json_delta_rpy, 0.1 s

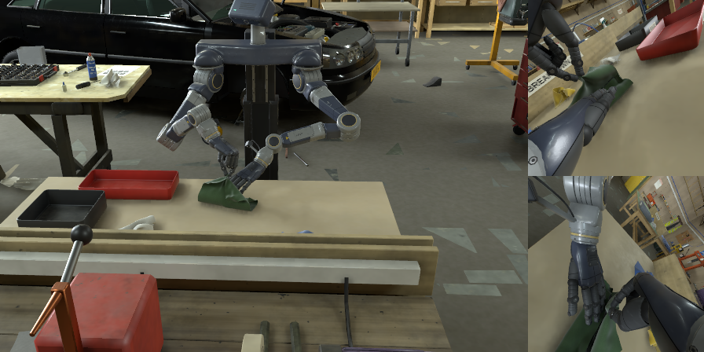R 507 -87 938, 20 -5 -98, 23 97 0, 0, tips 15 40 123, 16 54 124, 7 45 63, -11 43 56, -22 42 51. L 440 -48 817, 9 -23 -97, -77 60 -21, 30, tips 55 -104 75, 27 -143 97, 4 -154 101, -18 -145 97, -39 -123 85. Base. Camera 2239 151 1744, -90 -5 -43, -6 100 -1

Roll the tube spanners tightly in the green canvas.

{"right": {"position": {"x": 0.7, "y": -0.3, "z": 0.3}, "rotation": {"roll": 0.0, "pitch": 0.1, "yaw": -0.5}}, "left": {"position": {"x": 0.9, "y": -1.0, "z": -0.9}}}
